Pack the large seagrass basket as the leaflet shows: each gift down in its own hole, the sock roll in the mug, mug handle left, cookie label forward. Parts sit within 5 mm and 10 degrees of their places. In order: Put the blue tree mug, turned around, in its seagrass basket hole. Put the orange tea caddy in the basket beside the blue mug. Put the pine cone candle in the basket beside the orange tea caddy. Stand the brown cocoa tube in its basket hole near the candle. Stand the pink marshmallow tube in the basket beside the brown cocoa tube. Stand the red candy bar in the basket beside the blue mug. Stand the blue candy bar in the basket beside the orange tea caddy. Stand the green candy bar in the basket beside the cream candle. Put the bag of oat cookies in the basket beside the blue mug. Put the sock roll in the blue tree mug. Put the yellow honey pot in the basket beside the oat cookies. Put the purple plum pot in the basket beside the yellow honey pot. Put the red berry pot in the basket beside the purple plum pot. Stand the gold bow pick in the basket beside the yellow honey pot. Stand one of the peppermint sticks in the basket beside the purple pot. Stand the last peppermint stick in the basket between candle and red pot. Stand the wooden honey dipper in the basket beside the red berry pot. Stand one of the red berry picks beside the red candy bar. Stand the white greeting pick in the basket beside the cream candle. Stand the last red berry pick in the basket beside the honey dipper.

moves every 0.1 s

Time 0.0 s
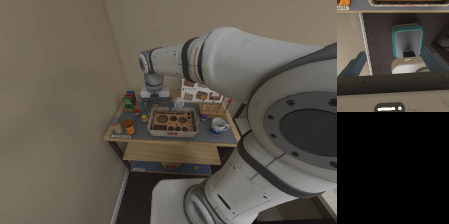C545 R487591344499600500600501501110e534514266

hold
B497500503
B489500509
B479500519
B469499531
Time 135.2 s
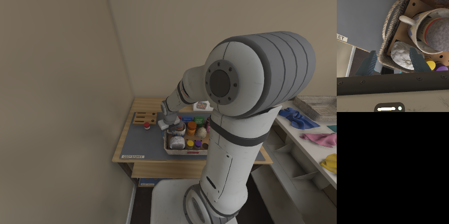C545 R498641351497600508591499542066e526516285

R450510527497515500500
R453512530498514500500
R455514533498514500500
R458517535498514500500
R461519537498513500500
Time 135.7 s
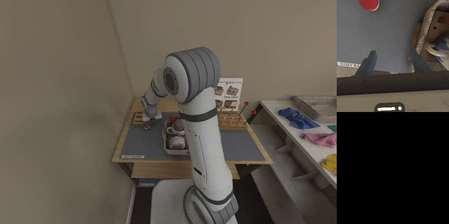C545 R474648368500600504598499517066e511526305

R465520539498513501500
R468522540498512501500
R472524539498511501500
R478524536498509500500
R486520526499506500500
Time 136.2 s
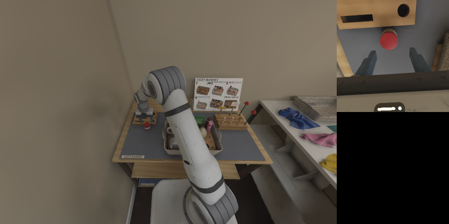C545 R461658386500600500600500499066e498543324

R493515515500503501500
R498507505
R500502501
hold
hold
R500505499
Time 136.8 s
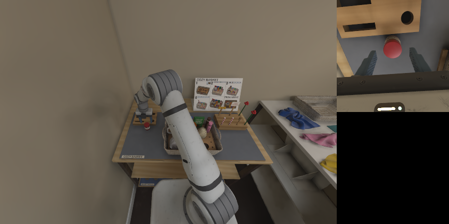C545 R459662390500600500600500497066e496547328

R499510499
R499517499
R499521498
R500520498
R500514499
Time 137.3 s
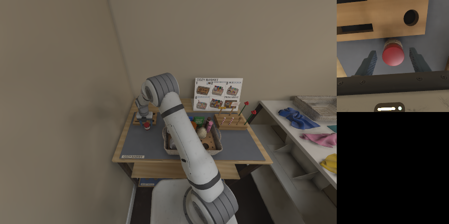C545 R459671390500600500600500497066e495551330

R500507500
R500502500
hold
R500500500500500500460
R500500500500500500460
R500500500500500500460
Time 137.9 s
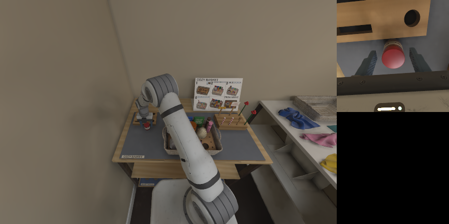C545 R458673390500600500600500497066e494553331

R501499500500500500460
R500499500500500500460
R500500500500500500460
R500500500500500500490
R500500499500500500490
R500500499500500500490
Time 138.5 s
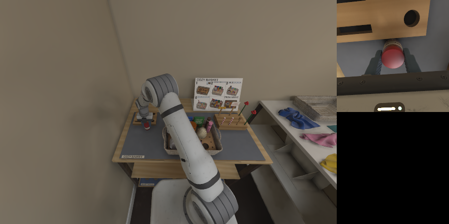C545 R459673390500600500600500497041e494552331

hold
hold
R500500500
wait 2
R500493500
R500486500
R500479500
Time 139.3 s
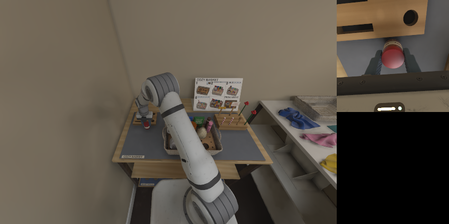C545 R459669390500600500600500497041e495551330

R501477498
R505476491500499500500
R510475483500497500500
R517471474500495500500
R523468467500493499500
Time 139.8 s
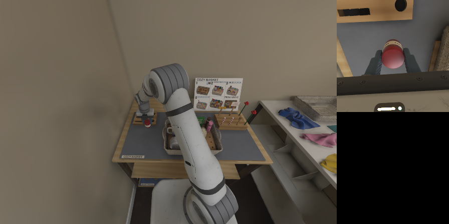C545 R463657383499600500600501501041e500540322

R528468463500492499500
R531469463500491500500
R535472464499491500500
R539475465499491499500
R542478467499490499500
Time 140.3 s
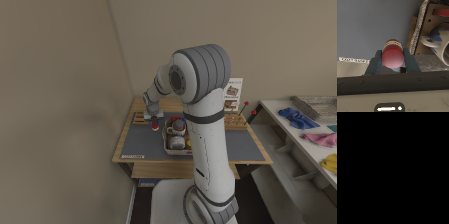C545 R481641362500600501598500518041e514524302

R544480468499489500500
R546484470499489500500
R549487473500489499500
R551490476500489499500
R553493478499489499500
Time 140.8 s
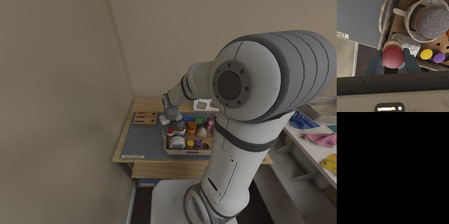C545 R503634348499600501593500536041e528516282

R555498482499489499500
R556501486500489499500
R556505489500489499500
R557508492500489499500
R556513496500490499500
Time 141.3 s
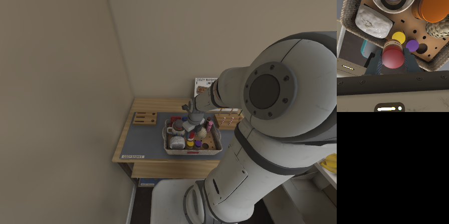C545 R535637340499600501583501555041e535514273

R555517500500490499500
R554521503500491499500
R551523505500492499500
R540523506500493499500
R529522506500495499500
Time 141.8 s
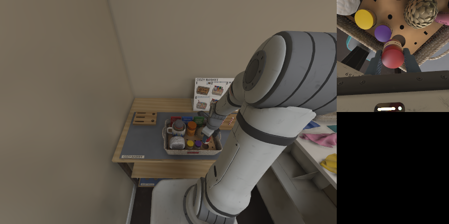C545 R559648341499600500574500567041e541516285

R516521504
R506521502500499499500
R501519501
R500516500
R500509500
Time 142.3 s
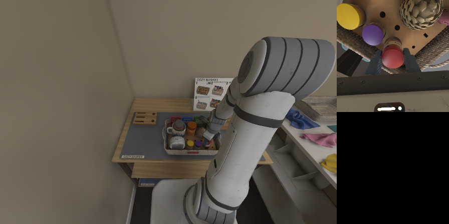C545 R562658342500600500573500568041e546520296

R500503500
hold
hold
R501503500
R501506499
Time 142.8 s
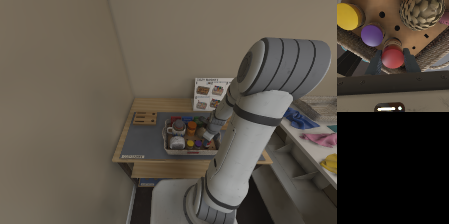C545 R562659342500600500573500568041e547520298

R501508499
R500508500
R500507500
R500507500
R500507500
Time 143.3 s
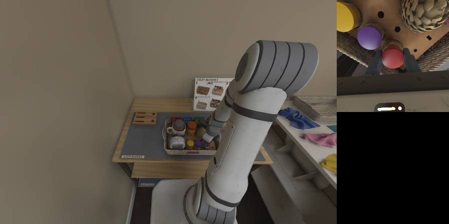C545 R562663342500600500573500568041e548522302

R500507500
R500506500
R500505500
R500503500
hold
